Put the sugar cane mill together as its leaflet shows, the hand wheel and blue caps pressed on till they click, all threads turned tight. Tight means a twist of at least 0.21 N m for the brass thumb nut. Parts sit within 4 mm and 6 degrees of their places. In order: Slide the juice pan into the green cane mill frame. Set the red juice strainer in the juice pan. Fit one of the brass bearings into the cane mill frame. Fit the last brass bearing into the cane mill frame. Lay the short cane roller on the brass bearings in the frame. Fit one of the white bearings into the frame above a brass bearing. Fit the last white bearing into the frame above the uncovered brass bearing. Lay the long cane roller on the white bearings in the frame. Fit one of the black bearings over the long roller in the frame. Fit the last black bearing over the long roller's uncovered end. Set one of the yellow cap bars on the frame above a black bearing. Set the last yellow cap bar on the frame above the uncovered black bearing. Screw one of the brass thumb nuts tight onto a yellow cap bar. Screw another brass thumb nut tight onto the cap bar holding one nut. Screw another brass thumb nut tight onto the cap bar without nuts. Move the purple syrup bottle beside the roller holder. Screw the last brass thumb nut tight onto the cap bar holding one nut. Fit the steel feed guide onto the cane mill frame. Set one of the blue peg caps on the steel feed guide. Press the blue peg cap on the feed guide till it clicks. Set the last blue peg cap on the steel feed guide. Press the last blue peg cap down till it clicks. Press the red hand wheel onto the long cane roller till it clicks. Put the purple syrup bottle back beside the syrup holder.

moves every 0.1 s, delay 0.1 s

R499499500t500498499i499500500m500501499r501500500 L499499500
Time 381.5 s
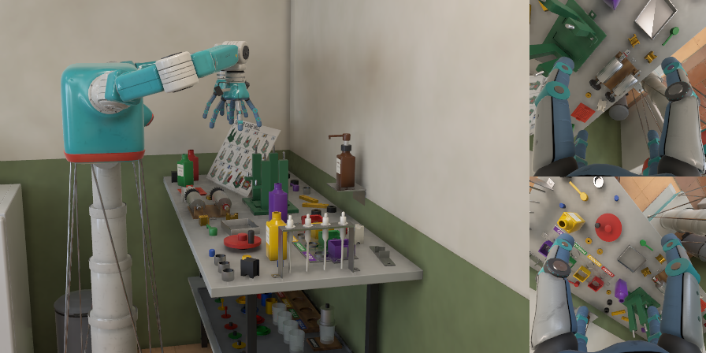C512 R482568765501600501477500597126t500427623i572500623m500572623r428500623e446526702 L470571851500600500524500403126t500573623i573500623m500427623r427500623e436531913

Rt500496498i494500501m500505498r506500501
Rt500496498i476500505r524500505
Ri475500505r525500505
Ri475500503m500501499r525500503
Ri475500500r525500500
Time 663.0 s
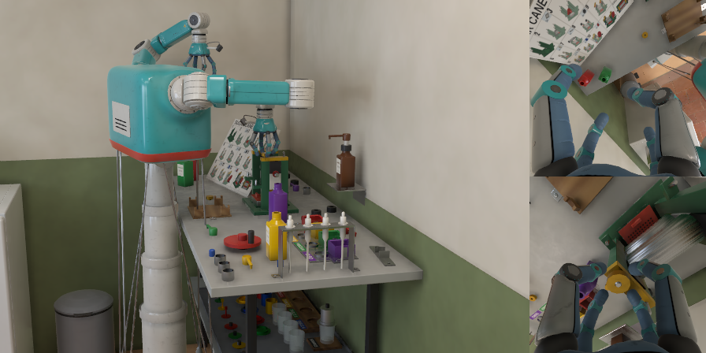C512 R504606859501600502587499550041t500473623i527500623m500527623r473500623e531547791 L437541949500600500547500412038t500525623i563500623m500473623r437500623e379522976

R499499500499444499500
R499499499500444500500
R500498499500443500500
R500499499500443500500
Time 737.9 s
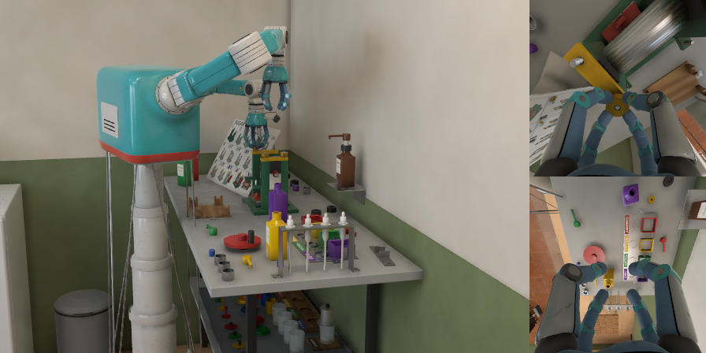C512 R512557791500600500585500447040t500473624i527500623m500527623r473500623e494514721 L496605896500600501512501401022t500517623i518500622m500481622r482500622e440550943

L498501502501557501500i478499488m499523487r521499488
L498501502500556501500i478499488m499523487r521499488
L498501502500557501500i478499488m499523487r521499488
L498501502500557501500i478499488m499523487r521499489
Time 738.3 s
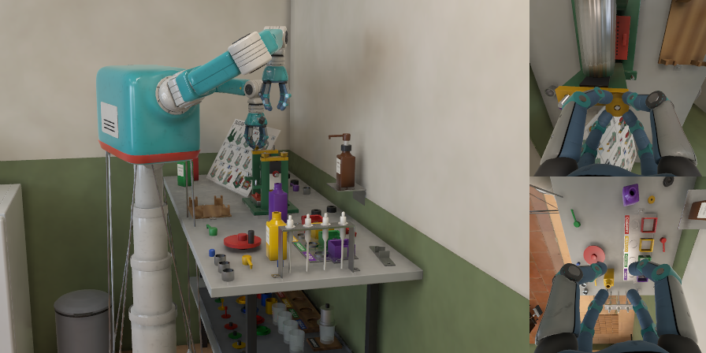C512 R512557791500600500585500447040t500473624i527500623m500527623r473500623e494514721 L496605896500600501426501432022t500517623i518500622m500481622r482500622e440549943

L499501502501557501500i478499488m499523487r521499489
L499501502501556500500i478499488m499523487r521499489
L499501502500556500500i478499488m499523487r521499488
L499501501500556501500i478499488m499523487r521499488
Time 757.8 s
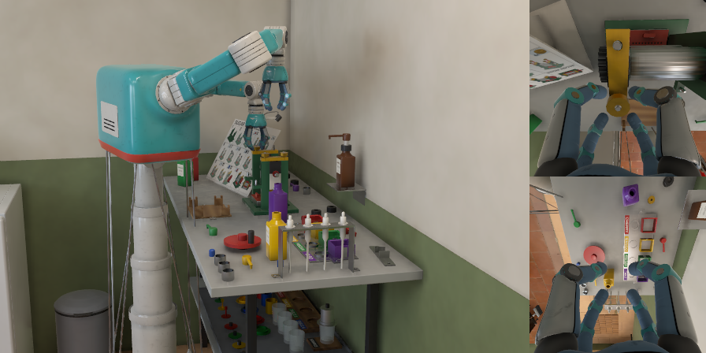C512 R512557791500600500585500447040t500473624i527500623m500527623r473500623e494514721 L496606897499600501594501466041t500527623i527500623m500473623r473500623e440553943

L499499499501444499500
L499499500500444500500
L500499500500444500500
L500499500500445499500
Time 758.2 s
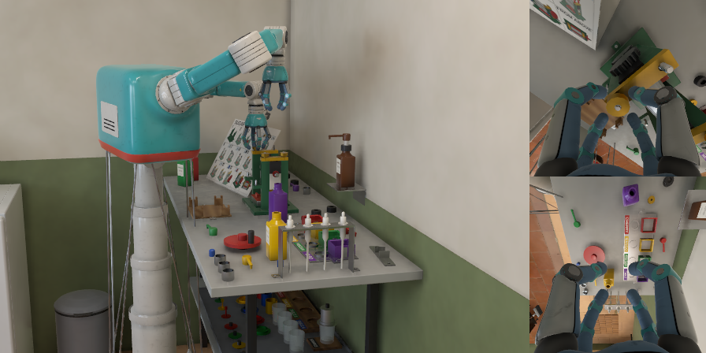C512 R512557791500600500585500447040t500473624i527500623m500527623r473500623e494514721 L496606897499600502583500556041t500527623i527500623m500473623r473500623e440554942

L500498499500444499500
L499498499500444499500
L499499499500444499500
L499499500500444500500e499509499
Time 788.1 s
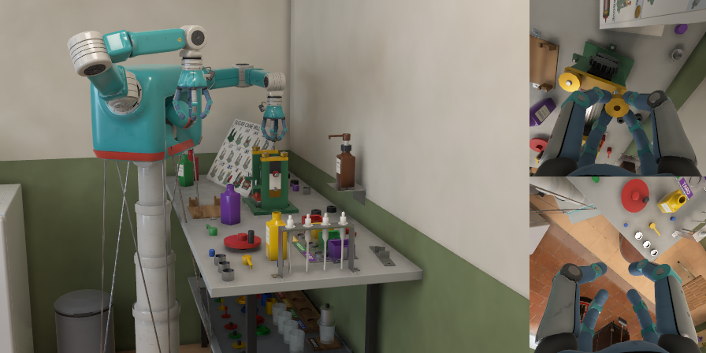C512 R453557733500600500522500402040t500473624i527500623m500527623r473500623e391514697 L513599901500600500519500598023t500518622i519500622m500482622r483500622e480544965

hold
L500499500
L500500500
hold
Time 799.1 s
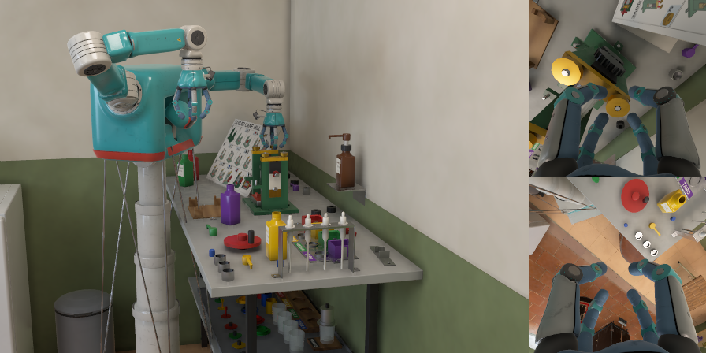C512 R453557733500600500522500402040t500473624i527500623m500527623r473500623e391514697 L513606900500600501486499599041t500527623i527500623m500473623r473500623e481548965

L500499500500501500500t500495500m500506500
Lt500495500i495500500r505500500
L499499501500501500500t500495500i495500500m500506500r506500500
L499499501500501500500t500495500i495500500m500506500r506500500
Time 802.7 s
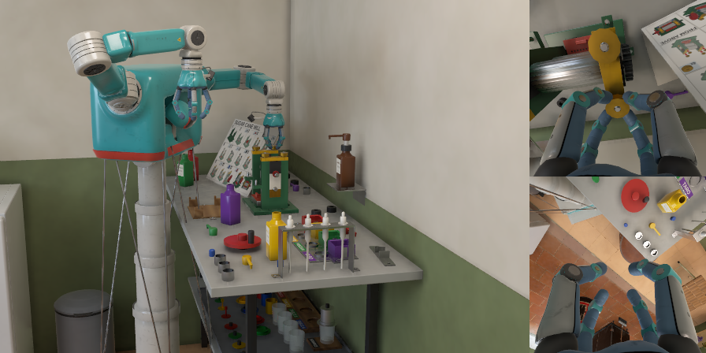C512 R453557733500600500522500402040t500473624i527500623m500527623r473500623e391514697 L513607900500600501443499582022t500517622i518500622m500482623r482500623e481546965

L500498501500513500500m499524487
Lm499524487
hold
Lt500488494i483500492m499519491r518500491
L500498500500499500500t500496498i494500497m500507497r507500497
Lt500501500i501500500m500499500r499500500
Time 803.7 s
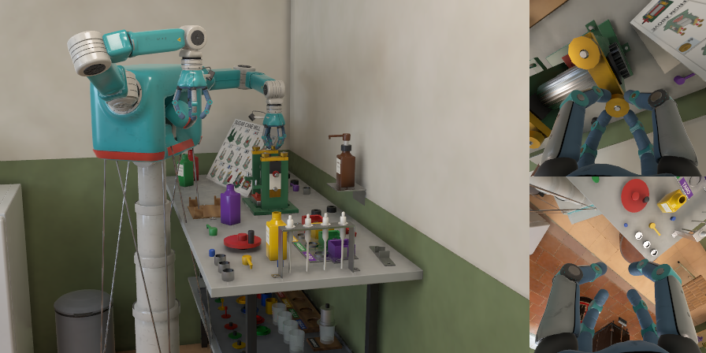C512 R453557733500600500522500402040t500473624i527500623m500527623r473500623e391514697 L513606900500600501446499584028t500521623i521500623m500479623r479500623e481546965

L499499501500476500500i505500500
L499499500500456500500i504500500m500496500
L499499500500446500500e501499500
L500499500500444500500
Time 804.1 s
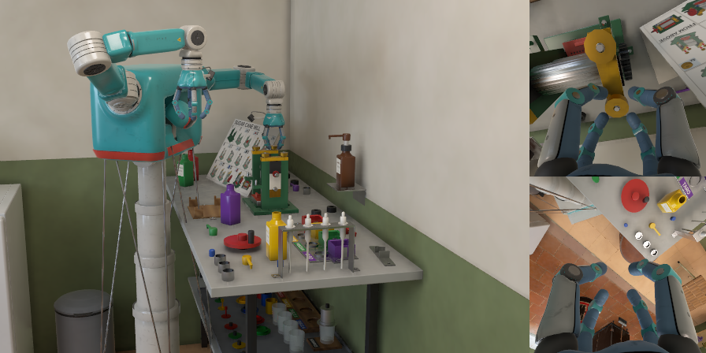C512 R453557733500600500522500402040t500473624i527500623m500527623r473500623e391514696 L513606900500600501410500544041t500527623i526500623m500473624r473500623e481546965

L500498500500443500500
L499499500500444500500
L499499500500443500500
L499499500500443499500
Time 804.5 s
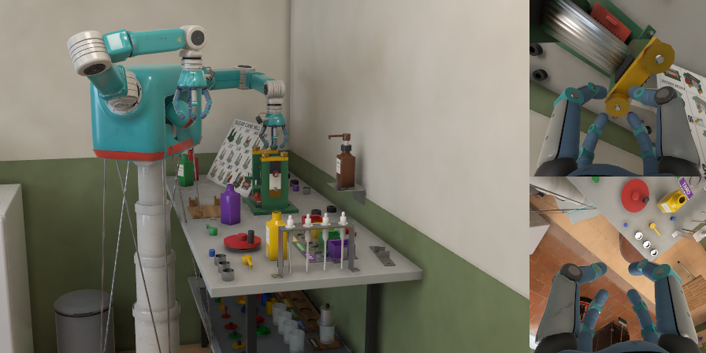C512 R453557733500600500522500402040t500473624i527500623m500527623r473500623e391514696 L513606900500600501407500463041t500527623i527500623m500473624r473500623e481546965

L499499500500443499500
L499499500500444500500
L500498500500444500500e501498500
L500499500500443500500
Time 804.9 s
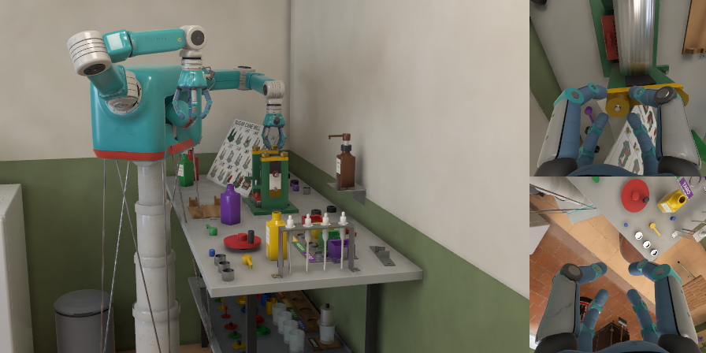C512 R453557733500600500522500402040t500473624i527500623m500527623r473500623e391514697 L513606900500600501456501410041t500527623i527500623m500473624r473500623e481546965

L499499500500444500500
L499499501500443500500
L499499501500444500500
L500499500500444499500
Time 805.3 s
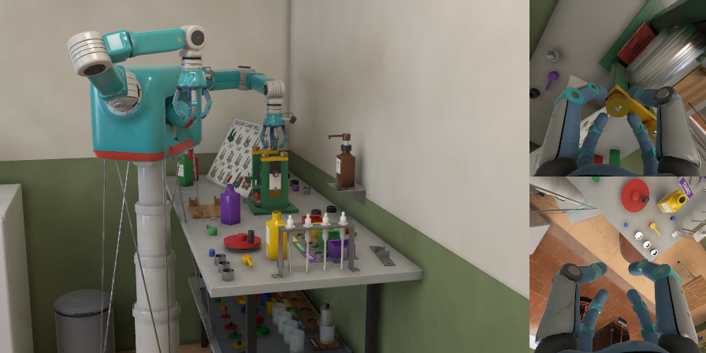C512 R453557733500600500522500402040t500473624i527500623m500527623r473500623e391514697 L513606900500600501537501407041t500527623i527500623m500473624r473500623e481547965

L500498499501443499500
L499498500500443500500
L499499500500443500500
L499499501500444500500
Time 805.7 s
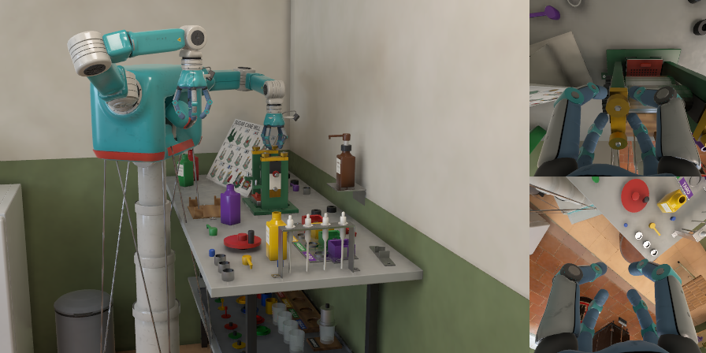C512 R453557733500600500522500402040t500473624i527500623m500527623r473500623e391514697 L513606900500600501594500466041t500527623i527500623m500473624r473500623e481548965

L499499500500444500500e501498499
L499499500500443500500
L500499500500444500500
L500498500500443500500
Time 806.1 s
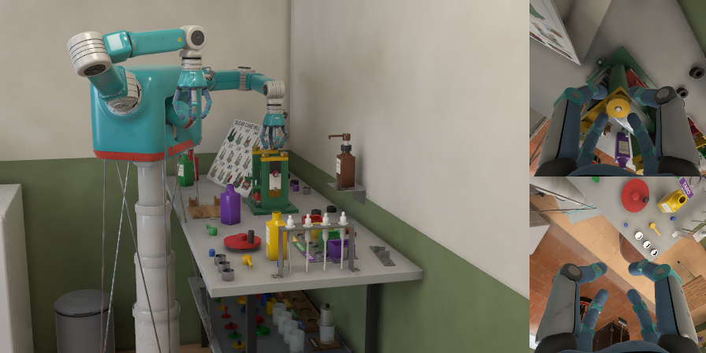C512 R453557733500600500522500402040t500473624i527500623m500527623r473500623e391514697 L513606900500600501588499547041t500527623i527500623m500473624r473500623e481547965

L499499500500444500500
L499499500501444500500
L500499500501444500500
L500499500500448499500
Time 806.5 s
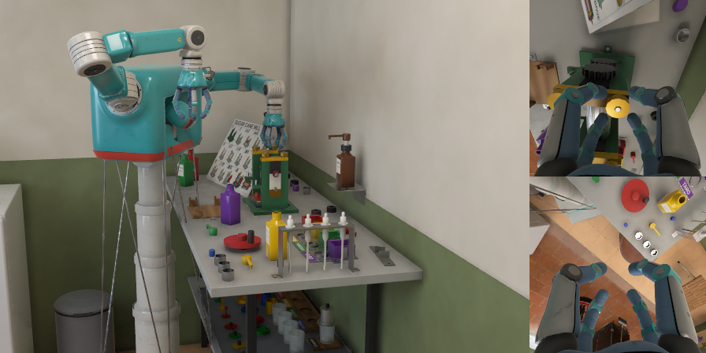C512 R453557733500600500522500402040t500473624i527500623m500527623r473500623e391514697 L513606900500600501524499597041t500527623i527500623m500473624r473500623e481548964

L499499501500467499500
L499498501500487500500
hold
hold
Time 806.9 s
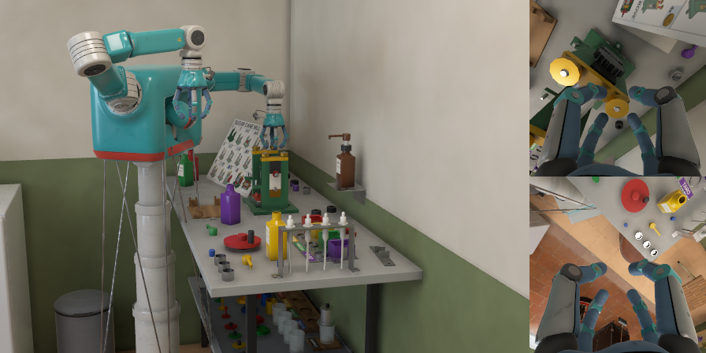C512 R453557733500600500522500402040t500473624i527500623m500527623r473500623e391514697 L513606900500600501483499599041t500527623i527500623m500473624r473500623e481549965

L499499500500501500500t500497501i497500501m500505500r504500500
L499499500t500496501i496500501m500506500r505500500
L499499500500501500500t500496500i495500500r505500500
L500499500500501500500t500494500i494500500m500506500r505500500
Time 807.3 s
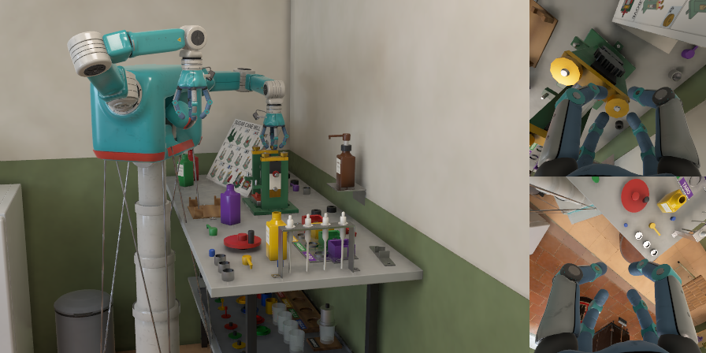C512 R453557733500600500522500402040t500473624i527500623m500527623r473500623e391514697 L513606900500600501484499599034t500524624i524500624m500477624r476500623e481549965

L500499500500501500500t500494500i494500500m500506500r505500500
L499499500500501500500t500495500i494500500m500506500r505500500
L499499500500501500500t500494500i499500499m500501499r505500500
L499499500500505500500t500496498i494500497m500507497r505500498
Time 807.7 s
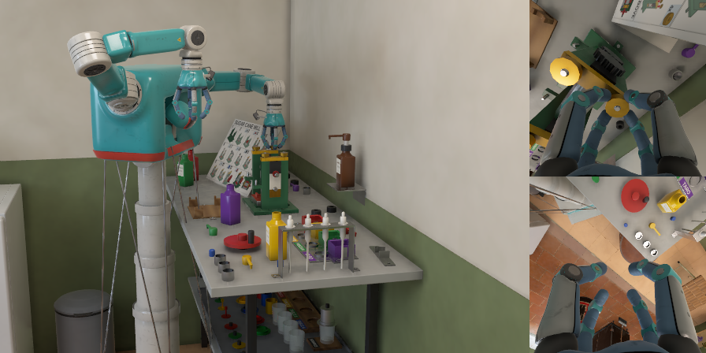C512 R453557733500600500522500402040t500473624i527500623m500527623r473500623e391514697 L513606900500600501486499599026t500520624i520500624m500480625r480500624e481549965

L499499500500524500500t500490495i485500493m500516492r514500493
L499499500500545500500t500484491i476500487m500525486r522500487
L499499500500555500500t500482490i474500485m500527484r524500485
L499498500500556500500i476500486m500526485r523500486
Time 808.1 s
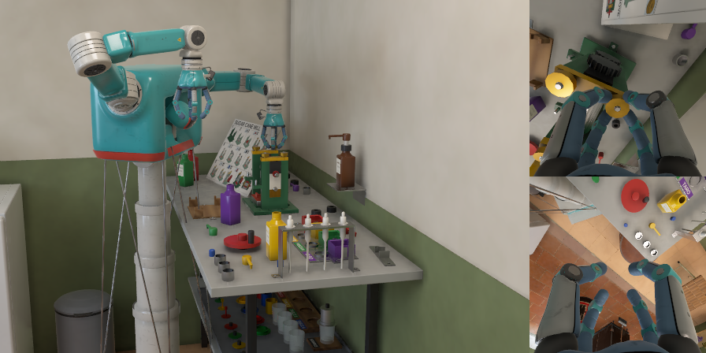C512 R453557733500600500522500402040t500473624i527500623m500527623r473500623e391514697 L513607900500600501530499595023t500518623i518500623m500481623r482500623e481549965

L499498500500557500500r523500487e501495499
L499498500500557500500
L499498500500556500500
L499498500500556501500
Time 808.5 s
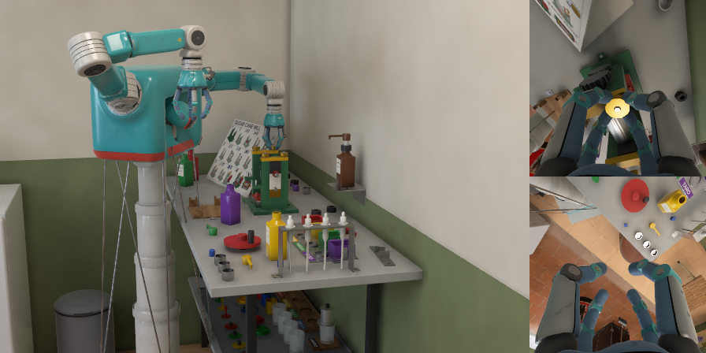C512 R453557733500600500522500402040t500473624i527500623m500527623r473500623e391514697 L513607900501600501591499542023t500518623i518500623m500482623r482500623e481547965

L499498501500557501500
L499498501500557500500
L499498500500557500500
L499498501500556500500
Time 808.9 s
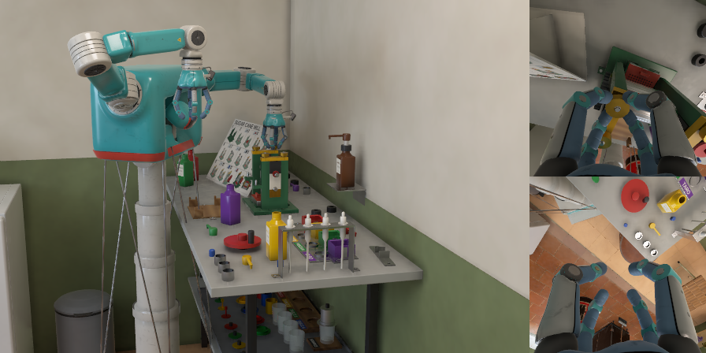C512 R453557733500600500522500402040t500473624i527500623m500527623r473500623e391514697 L513607900500600501592500460023t500518623i518500623m500482623r482500623e481547964

L499498501499557500500
L499498501500556500500
L499498501500556500500
L499498501500557501500e501497499
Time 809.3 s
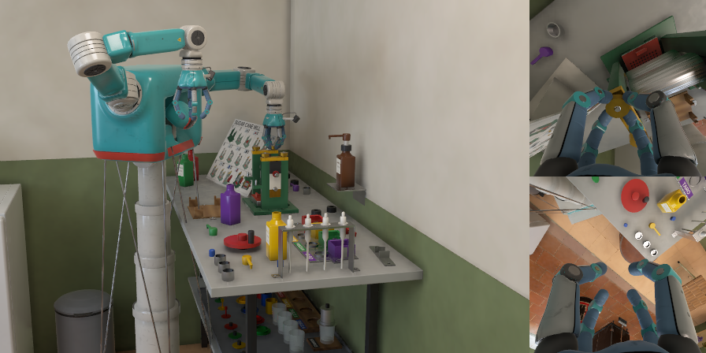C512 R453557733500600500522500402040t500473624i527500623m500527623r473500623e391514697 L513607900501600501522501403023t500518623i518500623m500482623r482500623e481547965

L499498501500557501500
L499498500500557500500
L499498501500556500500
L500498501500556500500
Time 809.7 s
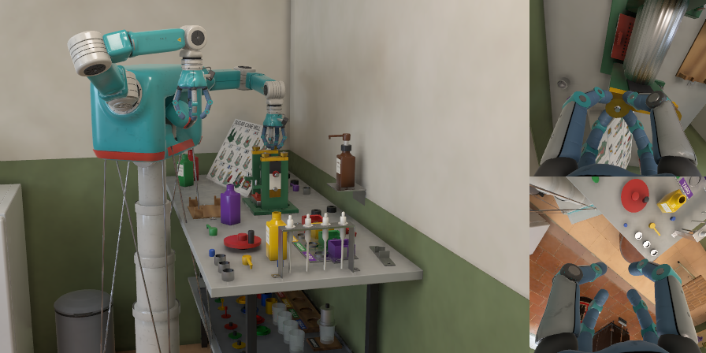C512 R453557733500600500522500402040t500473624i527500623m500527623r473500623e391514697 L513607900500600501451501413022t500518623i518500623m500482623r482500623e481547964

L500498500500556500500
L500498500500556500500
L500498500500556500500
L500498500500557500500
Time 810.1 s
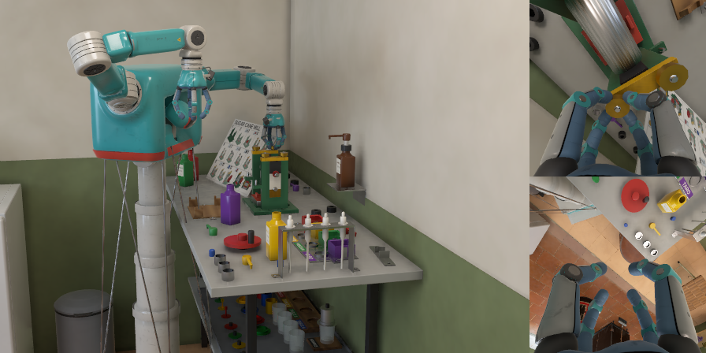C512 R453557733500600500522500402040t500473624i527500623m500527623r473500623e391514697 L513607900500600501401501488022t500518623i518500623m500482623r482500623e481547964

L500498500500557500500e501496500
L500498500500557500500
L500498500500557500500
L500498500500552500500
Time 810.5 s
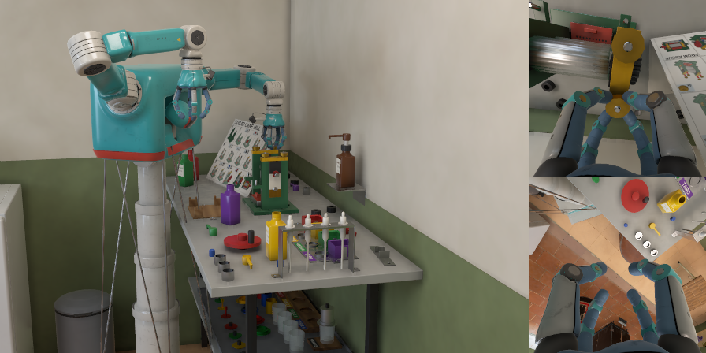C512 R453557733500600500522500402040t500473624i527500623m500527623r473500623e391514696 L513607900501600501419500558022t500518623i518500623m500482623r482500623e481545964

L500498500500533500500
L499498500500513500500
hold
hold
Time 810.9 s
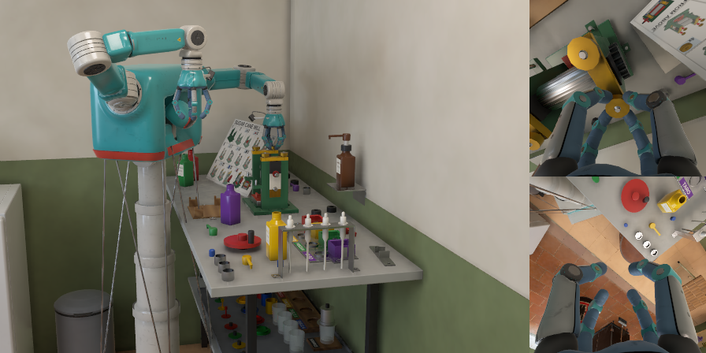C512 R453557733500600500522500402040t500473624i527500623m500527623r473500623e391514696 L513607900501600501448500585022t500518623i518500623m500482623r482500623e481545965

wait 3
L499497499
hold
hold
L499497500500499500500t500491496i488500495m500513494r512500494
Lt500499500i499500500m500501500r501500500
Lt500502500i501500500m500499500r499500500
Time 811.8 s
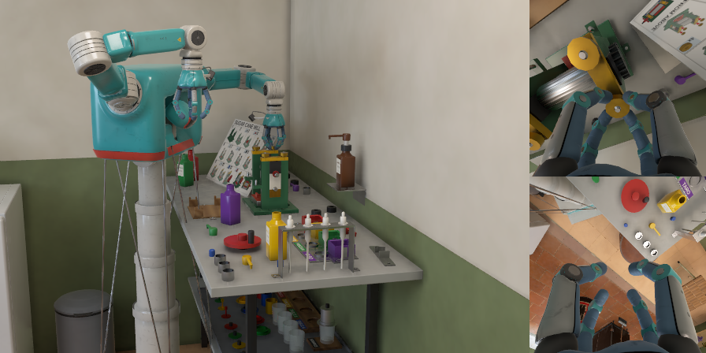C512 R453557733500600500522500402040t500473624i527500623m500527623r473500623e391514696 L513607900500600501447499585023t500518623i518500623m500481623r482500623e481545964

L499497500500499500500t500503500i503500500m500498500r498500500
L499498500t500503499i503500499m500497499r497500499
L499499500500495500500t500507499i507500499m500493499r493500499
L499499500500476500500t500506500i506500500r493500500
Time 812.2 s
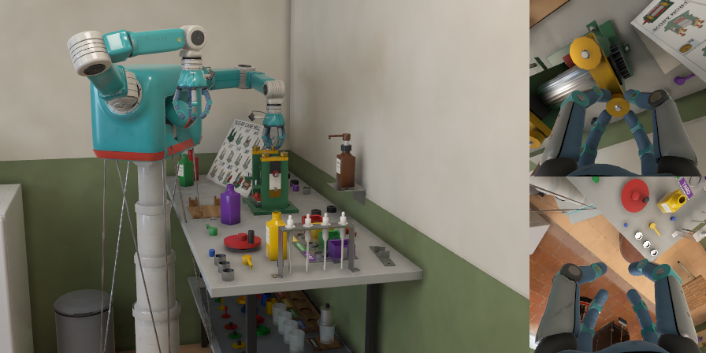C512 R453557733500600500522500402040t500473624i527500623m500527623r473500623e391514696 L513606900500600501445499584029t500521623i521500623m500479623r479500623e481545964

L499499500500456500500m500495500r495500500
L500499500500446500500
L500499500501444500500
L499499501501444500500i501500500
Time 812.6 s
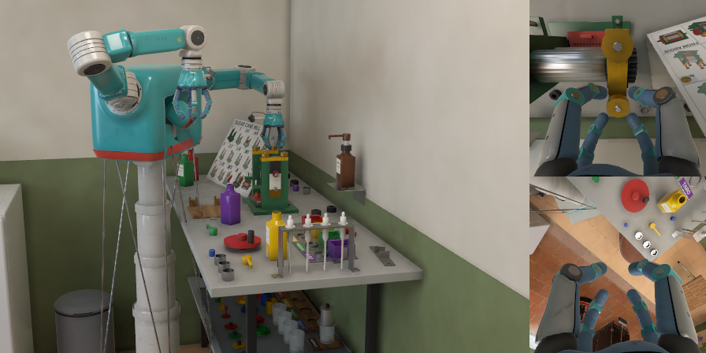C512 R453557733500600500522500402040t500473624i527500623m500527623r473500623e391514696 L513606900500600501406500534040t500527623i526500623m500473623r473500623e481546964

L499499500500444499500e500497501
L499499500500444499500
L499498500500444500500
L499499501500444500500
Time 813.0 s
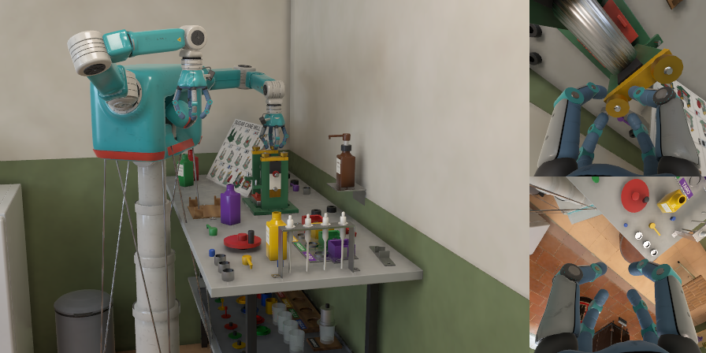C512 R453557733500600500522500402040t500473624i527500623m500527623r473500623e391514696 L513606900500600501417501444040t500527623i527500623m500473623r473500623e481546964

L500499500500444499500
L500499500500443499500
L499499500500443500500
L499499500500444500500
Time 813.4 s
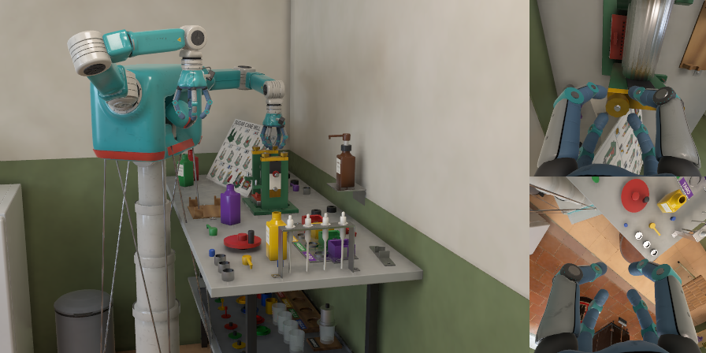C512 R453557733500600500522500402040t500473624i527500623m500527623r473500623e391514696 L513606900501600501476501403040t500527623i527500623m500473623r473500623e481547964

L499498500500444500500
L500498500500444500500
L500499500500443499500
L499499500500444499500e500498500
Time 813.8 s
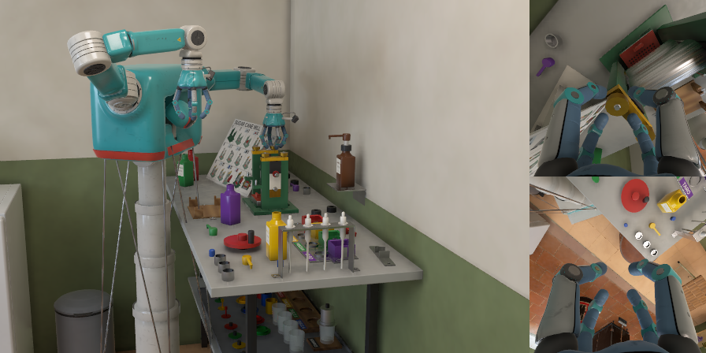C512 R453557733500600500522500402040t500473624i527500623m500527623r473500623e391514696 L513606900500600501565500424040t500527623i527500623m500473623r473500623e481547964

L499499500500445500500
L499499500500444500500
L499499500500443500500
L499499501500443500500
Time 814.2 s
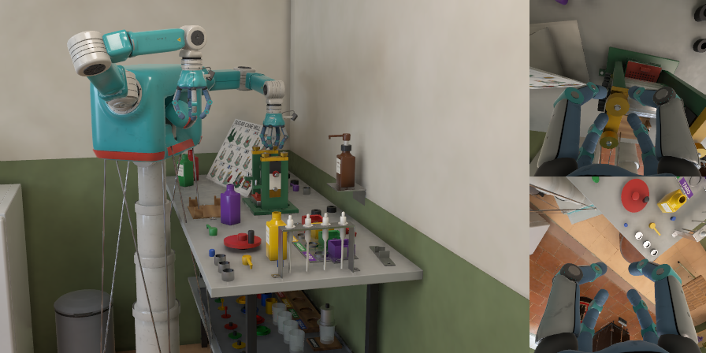C512 R453557733500600500522500402040t500473624i527500623m500527623r473500623e391514697 L513606900500600501599500485040t500527623i527500623m500473623r473500623e481547965

L500499501500443500500
L500498500500444500500
L499498500500444500500
L499499500501444500500
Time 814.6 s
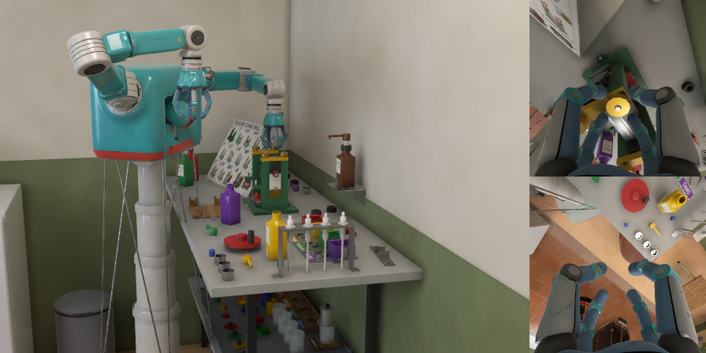C512 R453557733500600500522500402040t500473624i527500623m500527623r473500623e391514697 L513606900500600501577499564040t500527623i527500623m500473623r473500623e481548965

L499499500501443500500e501499500
L500499500500443499500
L500499500500447499500
L499499500500467500500
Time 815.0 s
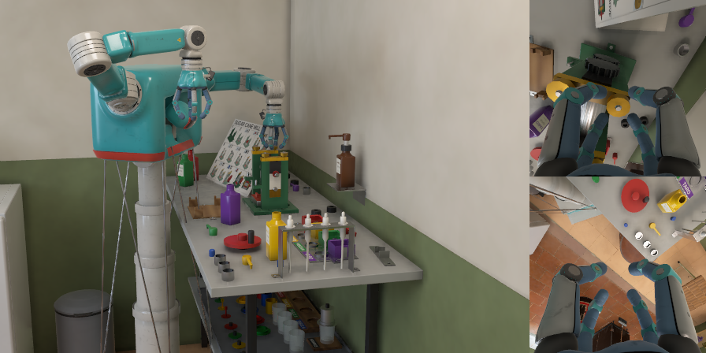C512 R453557733500600500522500402040t500473624i527500623m500527623r473500623e391514697 L513606900501600501505499600040t500527623i527500623m500473623r473500623e481548965

L499499500500487500500
hold
hold
hold
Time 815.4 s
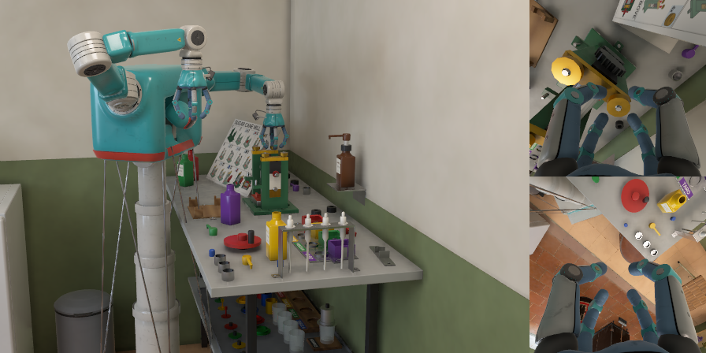C512 R453557733500600500522500402040t500473624i527500623m500527623r473500623e391514697 L513606900501600501484499599040t500527623i527500623m500473623r473500623e481548964

hold
L500499501
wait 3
L499499500500501500500t500495500i495500500m500504500r504500500
hold
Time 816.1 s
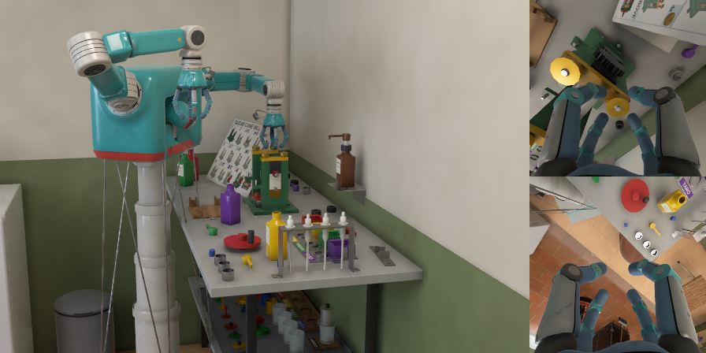C512 R453557733500600500522500402040t500473624i527500623m500527623r473500623e391514697 L513606900501600501485499599037t500525623i526500623m500474623r474500623e481548965

Lt500495500m500505500
L500499500500501500500t500495500i495500500m500505500r504500500
Lt500495500i495500500m500505500r504500500
L499499500500501500500t500495500i495500500m500505500
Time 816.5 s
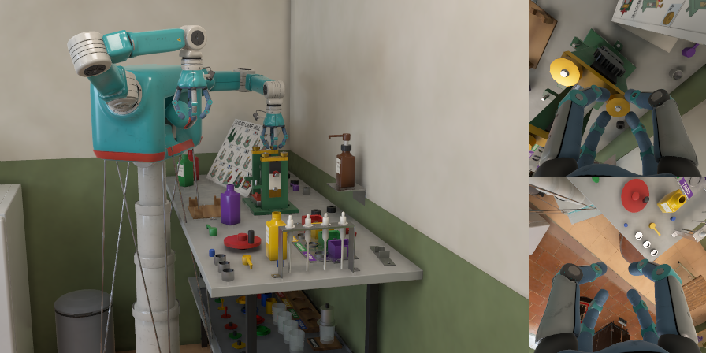C512 R453557733500600500522500402040t500473624i527500623m500527623r473500623e391514697 L513607900500600501486499599028t500520623i521500623m500479623r478500623e481548964

Lt500500499i495500500m500505500r504500501
L499499500500505500500i500500499m500501500r504500501
L500499500500525500500t500500499i501500499r502500500
L500499500500546500500t500491497i490500496m500510496r508500496
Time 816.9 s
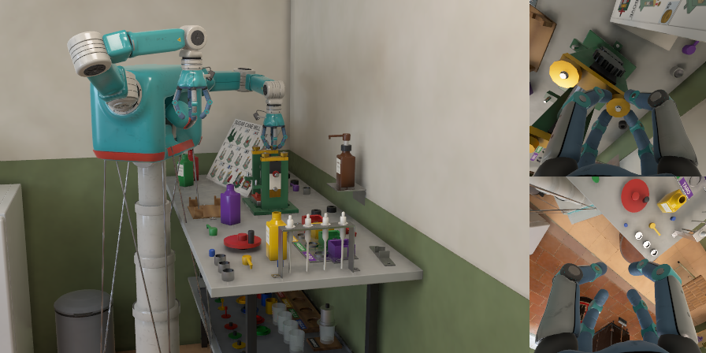C512 R453557733500600500522500402040t500473624i527500623m500527623r473500623e391514697 L513607900501600501502499600026t500520623i520500623m500480624r480500624e481548964

L499499500500557500500t500485495i481500492m500518491r517500491
L499498500500559501500t500486494i481500491m500519490r516500491
L499498500500559501500m500518491
L499498500500560500500
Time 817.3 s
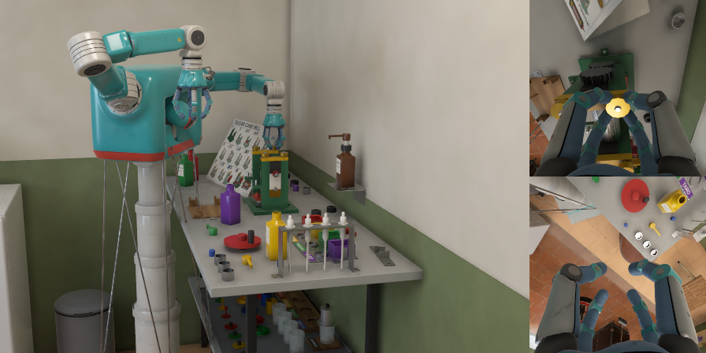C512 R453557733500600500522500402040t500473624i527500623m500527623r473500623e391514697 L513607900500600501576499564022t500518623i518500623m500482623r482500623e481548964

L499498500499560500500
L499498500499560500500e499495501
L499498500500559500500
L499498500500559500500
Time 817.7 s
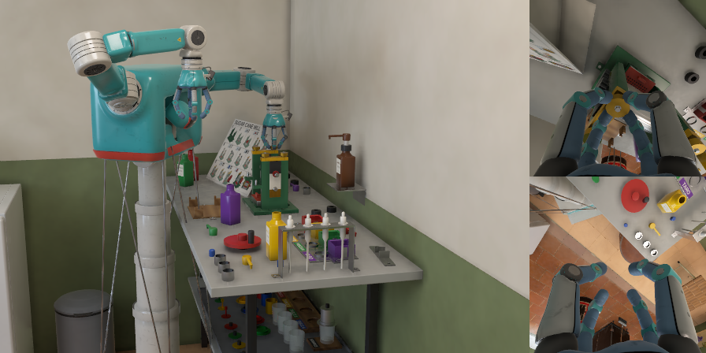C512 R453557733500600500522500402040t500473624i527500623m500527623r473500623e391514697 L513607900501600501598500481022t500518623i518500623m500482623r482500623e481547965

L499498500500559500500
L499498500500559500500
L499498500500560500500
L499498500500559501500r514500493
